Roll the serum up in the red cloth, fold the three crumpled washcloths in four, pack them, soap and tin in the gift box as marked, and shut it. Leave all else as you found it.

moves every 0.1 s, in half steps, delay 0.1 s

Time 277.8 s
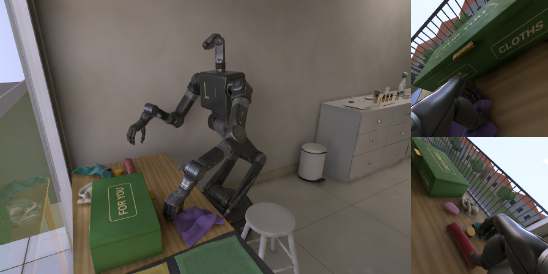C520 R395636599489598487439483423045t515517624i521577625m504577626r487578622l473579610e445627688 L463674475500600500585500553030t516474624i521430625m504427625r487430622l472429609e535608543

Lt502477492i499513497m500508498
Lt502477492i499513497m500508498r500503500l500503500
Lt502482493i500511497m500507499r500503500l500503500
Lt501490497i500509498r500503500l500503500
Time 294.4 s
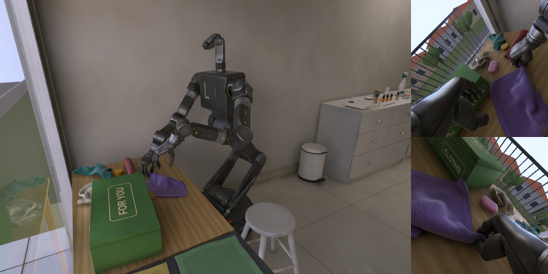C520 R416675570499600500432500427000t517545621i521561625m505554623r488554622l472556610e450623665 L448636521501600500600499503040t515480624i521426625m504426625r487425622l472423610e543608541

Rl500499500
Rt502520491i499482494r500499500
R500496504t502520490m500496498r500499500
R500488508t502521490i499481493m500495498l501499500
R500480512r500498500l501498500
R501474514
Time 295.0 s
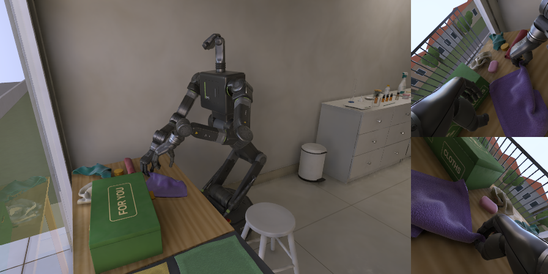C520 R416674571499600500432500427000t516544621i520560626m504554623r488553622l472555610e450623666 L448636521501600500600499503040t515480624i521426625m504426625r487425622l472423610e543608541

R499476516t502522489
R495484530
R490492546
R488496555
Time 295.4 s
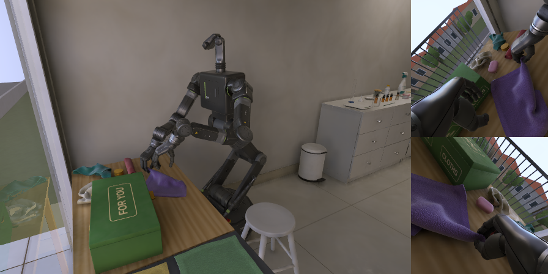C520 R416670575499600500432500427000t516545622i520561626m504554624r488551622l473553610e448625672 L448636521501600500600499503040t515480624i521426625m504426625r487425622l472423610e543608541

R486496555
R488498553
R488498553
R486498553
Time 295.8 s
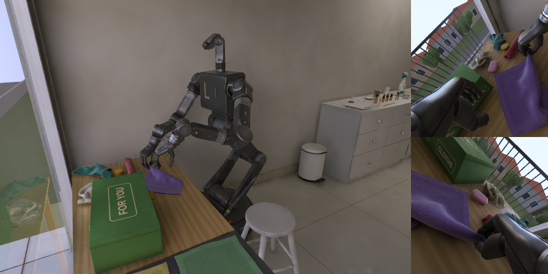C520 R413670586499600500432500427000t516545622i520561626m504554624r488551622l473553610e447628683 L448636521501600500600499503040t515480624i521426625m504426625r487425622l472423610e543608541

R488496549
R493498532
hold
R500498502
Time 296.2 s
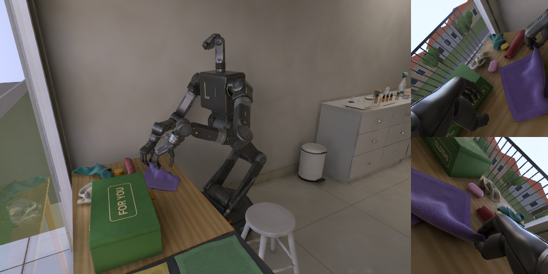C520 R411669594499600500432500427000t516545622i520561626m504554624r488551622l473553610e446628689 L448636521501600500600499503040t515480624i521426625m504426625r487425622l472423610e543608541

hold
hold
R512496510500504500500e500502508 L475496535500512502500
R523494515500508500500 L449496566500526500500
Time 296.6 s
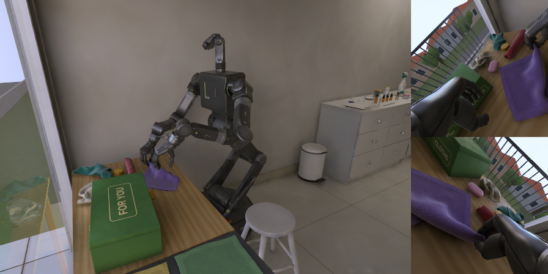C520 R411669594499600500431500427000t516545622i520561626m504554624r488551622l473553610e446628689 L448636521500600500600500502040t515480624i521426625m504426625r487425622l472423610e542609542

R527496519500508500500 L435498579500532500500
R529494517500508500500 L437498577500532500500
R529494517500508500500 L439498576500530500500
R529494515500508500500 L439500576500530500500
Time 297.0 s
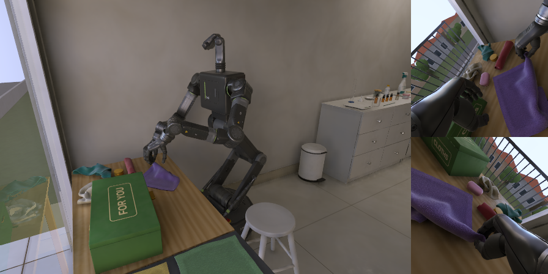C520 R417669598499600500427500432000t516545622i520561626m504554624r488551622l473553610e449631692 L434636537500600500598500479040t515480624i521426625m504426625r487425622l472423610e528609545

R518496511 L446528558500528500500
R510498506 L452556540500526502500
L457572530500522502500
R504498502 L457572528500522502500
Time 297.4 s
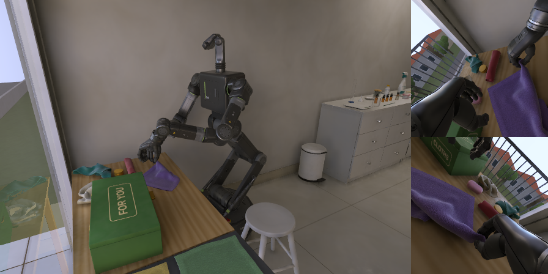C520 R420668600499600501425500434000t516545622i520561626m504554624r488551622l473553610e451632693 L423644548500600500592500460040t515480624i521426625m504426625r487425622l472423610e517609552

L457572530500524500500
R504498504 L461564528498522500500
R504498502 L477538519
L494512506500504502500
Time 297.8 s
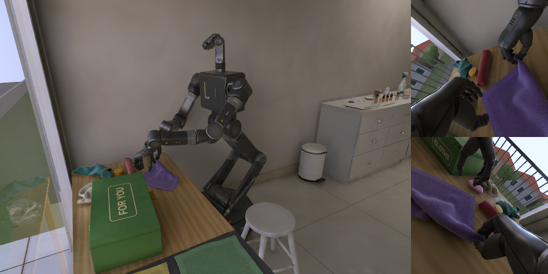C520 R420668600499600501425500434000t516545622i520561626m504554624r488551622l473553610e451632693 L414659554501600500584499445040t515480624i521426625m504426625r487425622l472423610e506607559

hold
hold
hold
R500498502 L500498502
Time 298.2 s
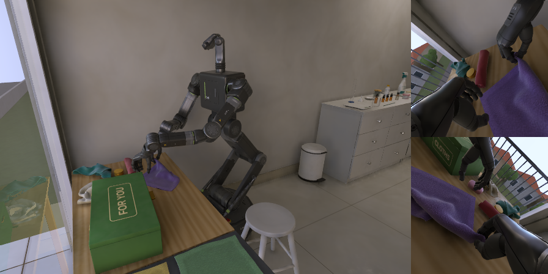C520 R421668600499600501425500434000t516545622i520561626m504554624r488551622l473553610e451632693 L414660554500600500583500445040t515480624i521426625m504426625r487425622l472423610e506608559

hold
L490506506498496500500t500499500i500501500m500501500r500501500l500501500
L470524513498492500500
L457536522500490500500t500498500r500502499l500502500
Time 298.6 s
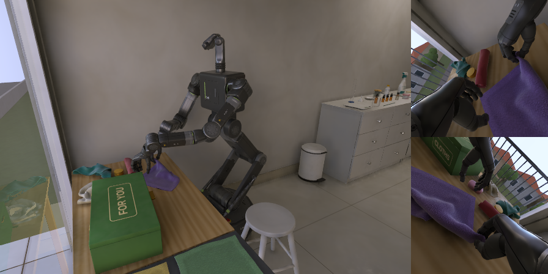C520 R421668600499600501425500434000t516545622i520561626m504554624r488551622l473553610e451632693 L411662555500600500585500447038t515480624i521426625m504426625r487426622l472424610e503607561

L451540522500488500500t501493499i500503500m500501500
L463536517t500498500i500501500r500501500
L484524509498496500500t500495499i500503499m500502499
L498518502t500503500i501500500m500501500
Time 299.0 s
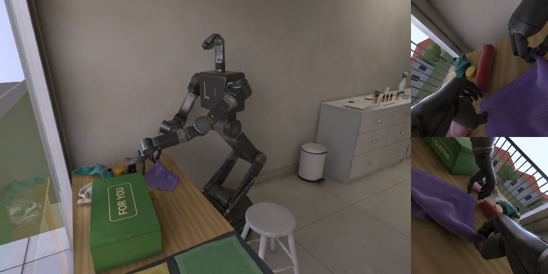C520 R420668600500600501425500434000t516545622i520561626m504554624r488551622l473553610e451632693 L403670559501600500588499452033t515476624i521428625m504427625r487427622l472425610e493601569

L502516500i500500501
L502516502500500502500i500499501
L502516500
L502514500
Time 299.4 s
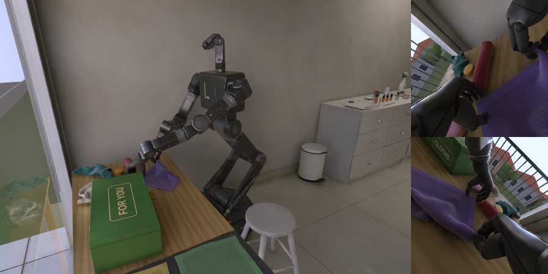C520 R421668600499600501425500434000t516545622i520561626m504554624r488551622l473553610e451632693 L403674558500600500588500453035t515478624i521428626m504428625r487427622l472425610e490599571

hold
hold
Lt499499501
Lt499500500i500502499r500504500l501504500
Lt500493499i500506499m500502500r500507500l501507500
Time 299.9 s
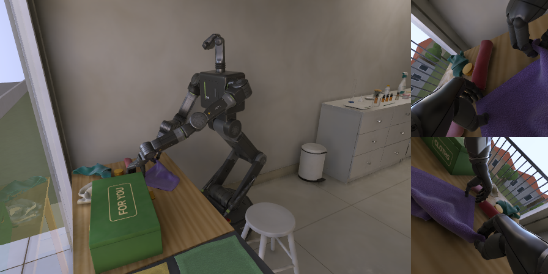C520 R421668600499600501425500434000t516545622i520561626m504554624r488551622l473553610e451632693 L403674559500600499588500453036t516479624i521429626m504428625r487428622l472426610e488597572

Lt500486497i500509498m500504499r500507500l500507500
Lt501482496i500510498m500505499
Lt502478494i499512497m500507498r500503500l500503500
Lt501485496r500503500l500503500
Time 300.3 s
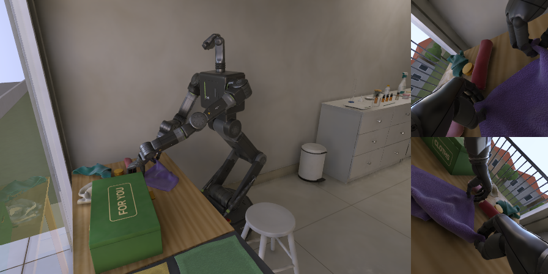C520 R421668600500600501425500434000t516545622i520561626m504554624r488551622l473553610e451632693 L403675558500600499588499452011t516463621i521440623m504433624r487435622l472433610e488597572

Lt501492498m500505499r500504500l500504500
Lt500496499i500505499r500504500l500504500
Lt500498500i500504500m500502501r500504500l500504500
Lt500497499i500505499m500502500
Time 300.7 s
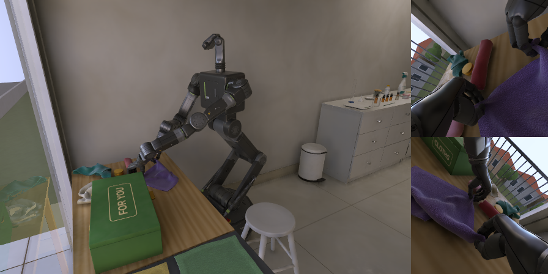C520 R421668600499600501425500434000t516545622i520561626m504554624r488551622l473553610e451632693 L403675559500600500588500453005t516460621i520441624m504438624r487440622l472438610e488598572

Lt500497499i500505499m500502500r500502500l500502500
Lt501492498i500508498m500503500r500502500l500502500
hold
Lt502484494i500512496m500505499r500502500l500502500
Lt501484493i499513495m500505498r500503500l500503500
Lt502481491i499515495m501506498
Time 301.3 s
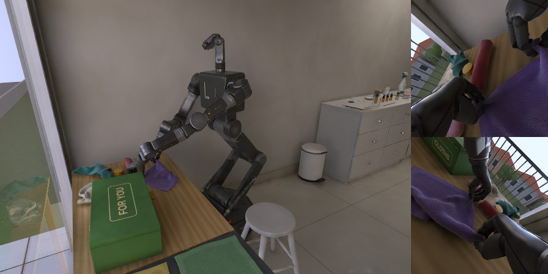C520 R421668600499600501425500434000t516545622i520561626m504554624r488551622l473553610e451632693 L403675558500600500588500453001t517458621i521442624m504442623r487443622l472442610e488598572

Lt502481491r500502500
Lt502480491i500516494l501501500
Lt502479490i500517493m500505498r500502500l501502500
Li499517494m500506498
Lt501479490r500502500
Ll500501500
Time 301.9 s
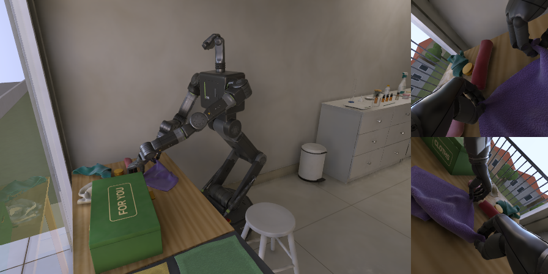C520 R421668600499600501425500434000t516545622i520561626m504554624r488551622l473553610e451632693 L403675558500600500588500453000t517458622i521443625m504444623r487447622l473445610e488597572

Lt502477489i499518493m500506498r500502500l500502500
L506494500
L510482500
L514472501t502476489i500519493m500506498r500501500l500501500
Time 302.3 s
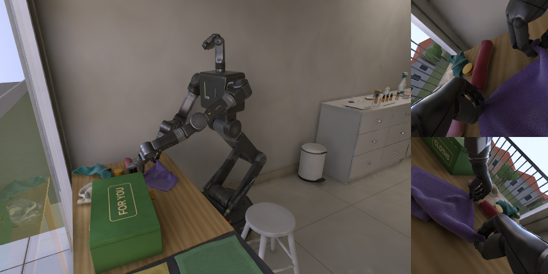C520 R421668600500600501425500434000t516545622i520561626m504554624r488551622l473553610e451632693 L403674559500600500588500453000t516459622i520443626m504445624r487449622l473447610e492602570

L516466501e539524468
L516464503t502475488i499519492r500501500l500501500
L514464503i497520492m501506497r500502500l500502500
L512474502
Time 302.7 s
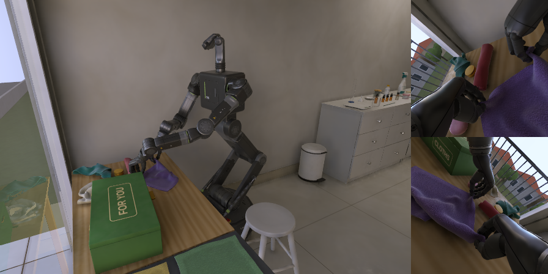C520 R421668600499600501425500434000t516545622i520561626m504554624r488551622l473553610e451632693 L406667559500600499588500453000t517458622i522443626m504447624r487450622l473448610e500606564

L506486502t502475488
Lm500506497
L500498502i492517493
Lm500507497
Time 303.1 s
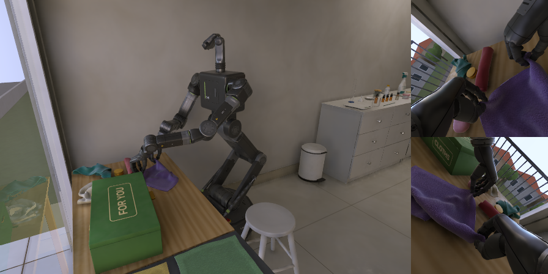C520 R421668600500600501425500434000t516545622i520561626m504554624r488551622l473553610e451632693 L407665559500600500588500453000t518458623i528446626m504447624r487451622l473449610e501607563

R500486496498500502500 L508486492502498502500t501475487r500501500l500501500
R497466486494498504500 L523468479502492506500i494519492
R495450480492498506500 L535456467504486510500t503474487
R495446478492498508500 L539454462504486512500
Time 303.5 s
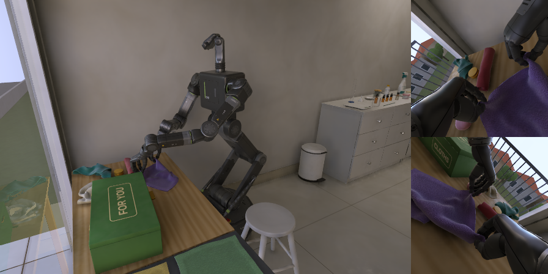C520 R420664598498600498426497433000t516545622i520561626m504554624r488551622l473553610e450631692 L410661556497600501590503456000t515457622i523445627m503447624r487452622l473450610e509609559

R495446476492498510500m500494498 L535454465504486512500i498521491
R495446478492498508500 L535454467504486510500m502507498r500501500
R495446478492498508500i500480492 L535452465504486510500l500501500
R493448480492498508500 L535452465504486510500
